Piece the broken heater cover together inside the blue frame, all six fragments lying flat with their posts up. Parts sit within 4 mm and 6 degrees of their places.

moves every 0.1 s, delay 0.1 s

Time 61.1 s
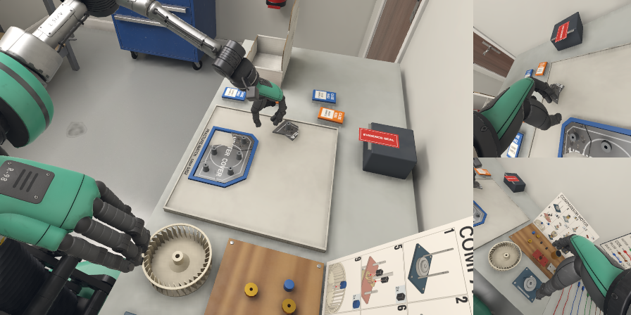C548 R459583295500600500600500499096t515488623i521606624m504606625r487607622l472604602e405568222 L527644412498600499402498479031t515476625i524430626m506430625r490459566l479461560e427570433

L537509521501527498500
L526506516500519498500
L515504510500511499500
L507501504499505499500
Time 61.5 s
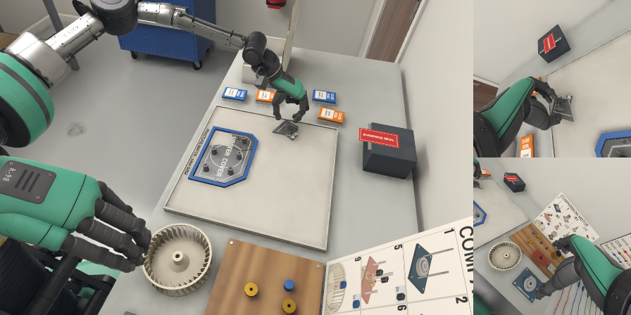C548 R459583295500600500600500499096t515488623i521606624m504606625r487607622l472604602e405568222 L539647419499600500400499509031t515476625i524430626m506430625r490459566l479461560e434578431

hold
L500500500500500499500
hold
hold
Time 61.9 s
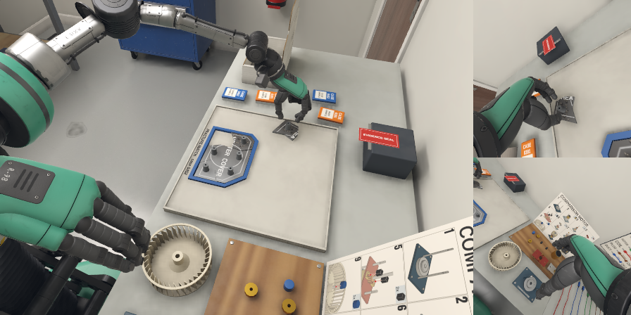C548 R459583295500600500600500499096t515488623i521606624m504606625r487607622l472604602e405568222 L540647419500600500401500511031t515476625i524430626m506430625r490459566l479461560e434579431

L499503499t500498500i500502500m500501500
L499506499t500494499i499504499m500502499r500500499l500500499
L499510500t500497500i500504500m500502500r500501500l501500500
L500512500t500495500i500506500m500504500
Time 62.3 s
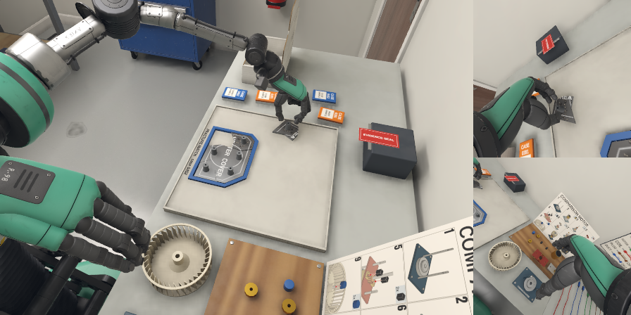C548 R459583295500600500600500499096t515488623i521606624m504606625r487607622l472604602e405568222 L540648419500600500401500511026t515473624i524433625m506432625r490460566l479461559e435579431

L500511500t500496500
L500508500t500495500i500506500m500505500
Lt500495500i500506500m500505500r500499500
Lt500496500i500506500m500505500
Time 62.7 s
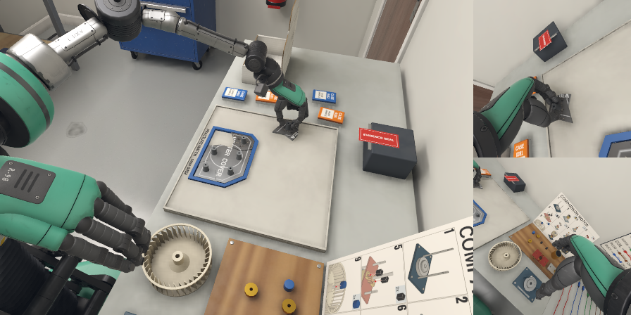C548 R459583295500600500600500499096t515488623i521606624m504606625r487607622l472604602e405568222 L540653419500600500401500511013t515467625i524440626m506438625r490460566l479461560e435580431

Lt500495500m500505500
L500500500t500495500i500507500m500505500
Lt500500499i500502499m500505500
Lt500496498i499503498m500501499r500500499l500500499
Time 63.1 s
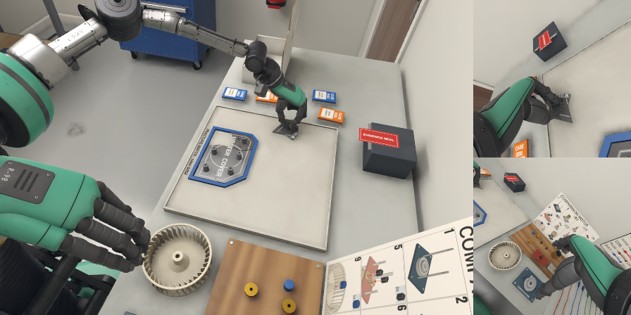C548 R459583295500600500600500499096t515488623i521606624m504606625r487607622l472604602e405568222 L540653419500600500401500511007t515466625i525445627m506442626r490460566l479461560e436580431

Lt500494498r500500497l500500498
Ll500500497
Lr500500497
Lt501495499m500502499r500500497l500499498
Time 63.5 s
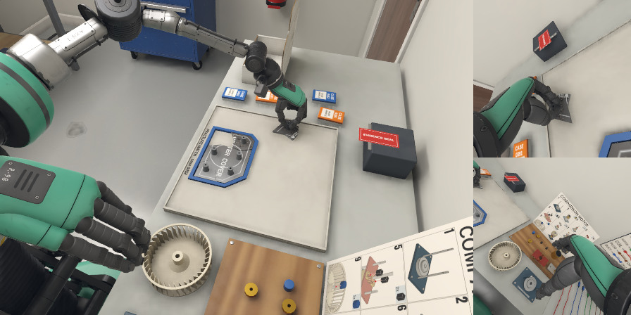C548 R459583295500600500600500499096t515488623i521606624m504606625r487607622l472604602e405568222 L540653419500600500401500511007t515464624i524444625m506441625r490460563l479461557e436580431

hold
hold
L500496500
L499491500
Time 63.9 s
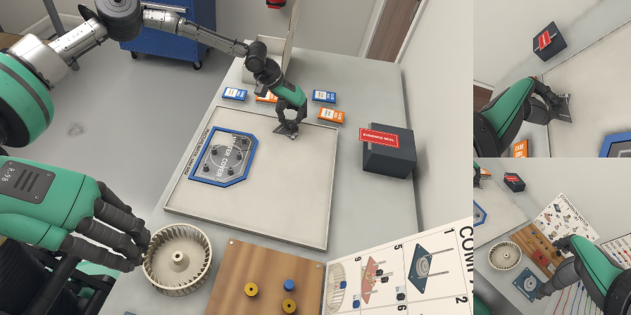C548 R459583295500600500600500499096t515488623i521606624m504606625r487607622l472604602e405568222 L540652419500600500401500511007t515464624i524444625m506441625r490460561l479460556e435580431

L499484499
L497479499500499500500
L488481498500497500500
L477488496500494500500
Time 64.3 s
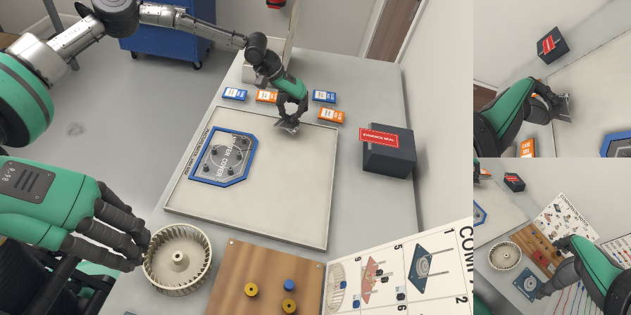C548 R459583295500600500600500499096t515488623i521606624m504606625r487607622l472604602e405568222 L538645418500600500400500509007t515464624i524444625m506441625r490460561l479460556e432578433

L465495494500491500500
L457499493500489501500
L461501493500490501500e468537525
L470502492500492501500e477565519
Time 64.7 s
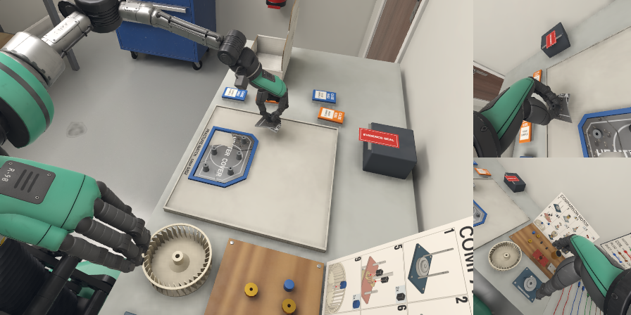C548 R459583295500600500600500499096t515488623i521606624m504606625r487607622l472604602e405568222 L522644416501600500400501494007t515464624i524444625m506441625r490460561l479460556e418585443

L475503492500493501500e485584507
L475502493500493502500e488572498
L466502494500491502500
L455500492501489501500
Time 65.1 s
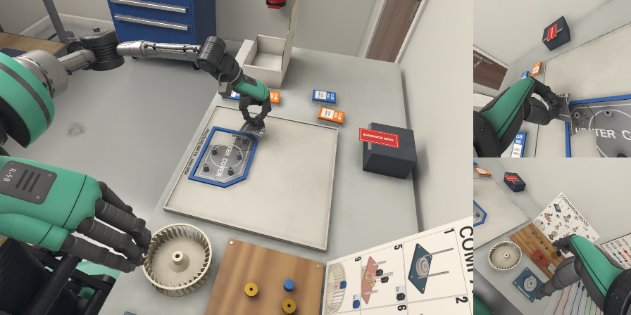C548 R460583295500600500600500499096t515488623i521606624m504606625r487607622l472604602e405568222 L511644412501600500401500483007t515464624i524444625m506441625r490460561l479460556e411616444

L452501492501487501500
L457500493501488502500
L470503495501492502500
L484506497500496502500
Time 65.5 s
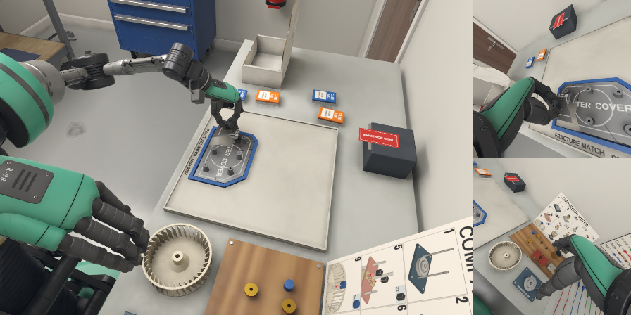C548 R459583295500600500600500499096t515488623i521606624m504606625r487607622l472604602e405568222 L493644409501600501406501467007t515464624i524444625m506441625r490460561l479460556e402628442

L493510499500498502500
L497513500
L499512501
L500507501
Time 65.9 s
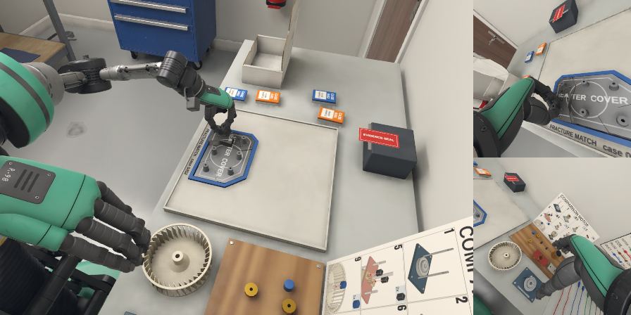C548 R459583295500600500600500499096t515488623i521606624m504606625r487607622l472604602e405568222 L491648409499600501406500465007t515464624i524444625m506441625r490460561l479460556e400630441

L500503500
hold
hold
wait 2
L500499500500501500500
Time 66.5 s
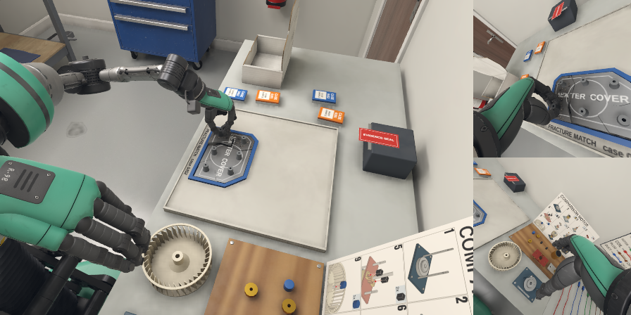C548 R459583295500600500600500499096t515488623i521606624m504606625r487607622l472604602e405568222 L491649409499600501406499465007t515464624i524444625m506441625r490460561l479460556e399630441

hold
L500500501499501501500
L500502501
L500503500
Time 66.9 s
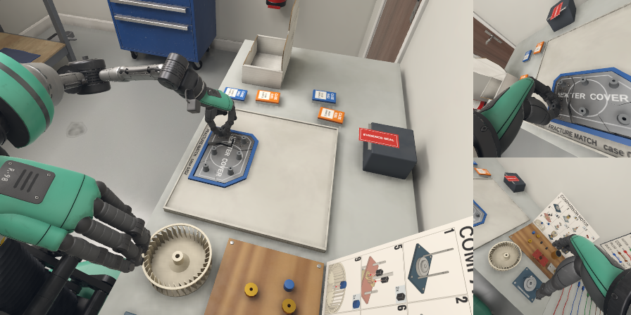C548 R459583295500600500600500499096t515488623i521606624m504606625r487607622l472604602e405568222 L492649409498600500406498467007t515464624i524444625m506441625r490460561l479460556e399630441

L500504500
L500503500
L500502500500501500500
L501502500t501497500i500501500m500501500
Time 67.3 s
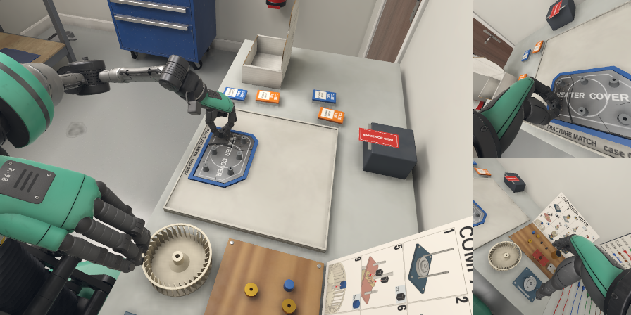C548 R459583295500600500600500499096t515488623i521606624m504606625r487607622l472604602e405568222 L492651409498600500406498467007t515464624i524444625m506441625r490460561l479460556e399630441

L501502500t500499500i500501500m500501500
L500501500t500501500i500499500m500499500
Lt500502500i500498500m500498500
Lt500502500i500497500m500497500
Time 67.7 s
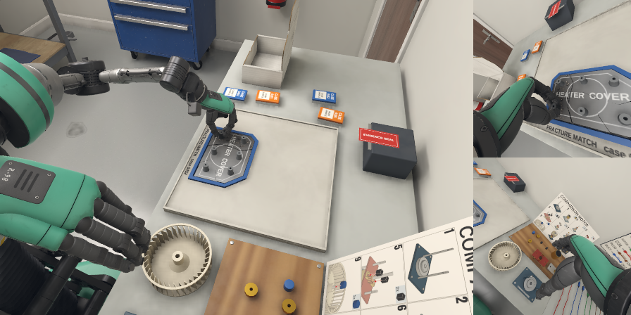C548 R459583295500600500600500499096t515488623i521606624m504606625r487607622l472604602e405568222 L492652409498600500405498468010t515466625i524442626m506439625r490460561l479460556e399631441

Lt500503500i500497500m500497500
Li500496500r500500501l500500501
Lr500500502l500500502
Li499498500l500501503
L500497500t500503500i499496500m500498500r500500502
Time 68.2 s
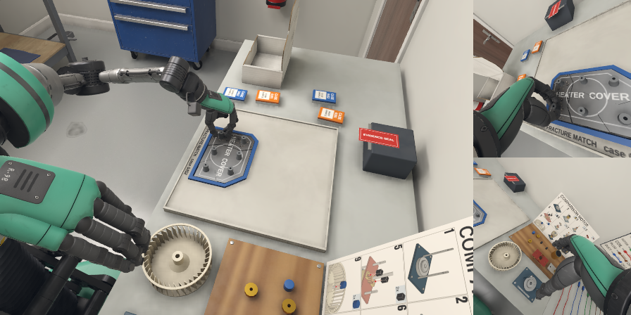C548 R459583295500600500600500499096t515488623i521606624m504606625r487607622l472604602e405568222 L492652409498600500405498468016t515469625i524438626m506437625r490460563l478460557e399631441

L500492500t500508500i500492500m500493500r500500502
L500481500r500500502l501500501
L500467500r500500502e511486505
L498457500e514482506
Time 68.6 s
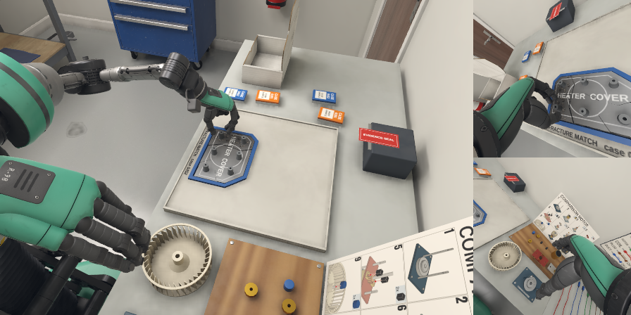C548 R459583295500600500600500499096t515488623i521606624m504606625r487607622l472604602e405568222 L492646409498600500405498468030t515476625i524431626m506431625r490460565l479461559e402628442

L495453500e514482505
L489453502500500499500t500503500i500497500m500497500e510487503
L478455504t500508500i500492500m500492500
L470464505t500513500i500487500m500487500
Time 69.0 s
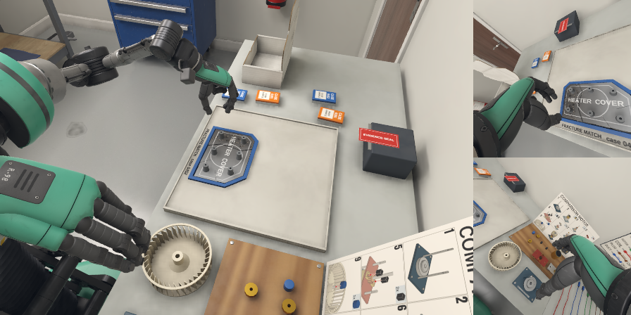C548 R459583295500600500600500499096t515488623i521606624m504606625r487607622l472604602e405568222 L488626410500600500405500468035t515478625i524428626m506428625r490460566l479461559e406623443

L467479505500500500500t500513500i500488500m500488500e491508499
L472491505e486507500
L482497504e488504501
L492500502e492500502
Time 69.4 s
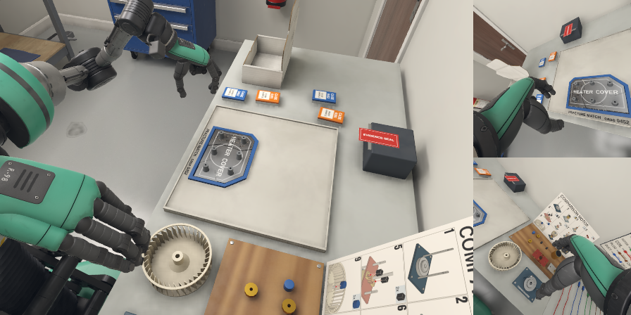C548 R459583295500600500600500499096t515488623i521606624m504606625r487607622l472604602e405568222 L477618411501600500405501467060t515491625i524416626m507416625r490460566l479461559e402625443

L498501500
L500500500500500500500
hold
hold
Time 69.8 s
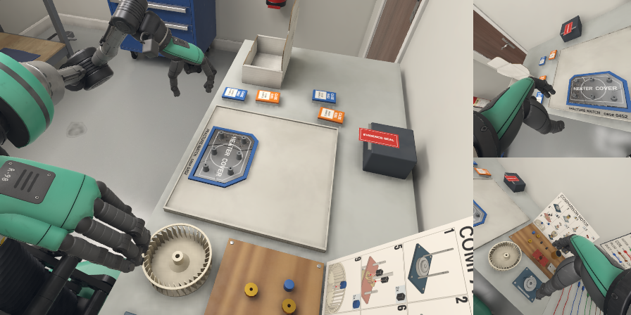C548 R459583295500600500600500499096t515488623i521606624m504606625r487607622l472604602e405568222 L475618412500600500405500467062t515492625i524415626m507415625r490460566l479461559e400625443

hold
hold
hold
hold
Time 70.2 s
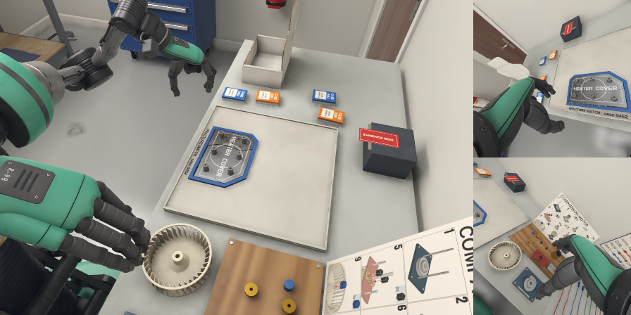C548 R459583295500600500600500499096t515488623i521606624m504606625r487607622l472604602e405568222 L475618412500600500405500467062t515492625i524415626m507415625r490460566l479461559e400625443

hold
hold
hold
hold
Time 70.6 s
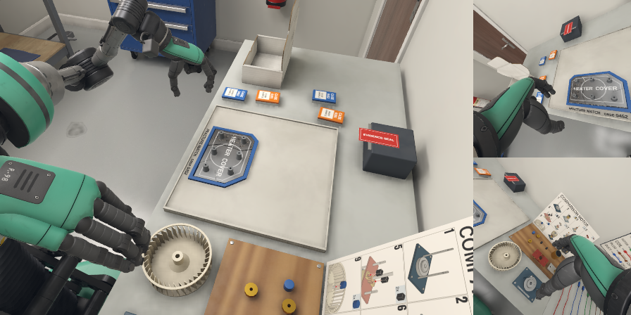C548 R459583295500600500600500499096t515488623i521606624m504606625r487607622l472604602e405568222 L475618412500600500405500467062t515492625i524415626m507415625r490460566l479461559e400625443

done
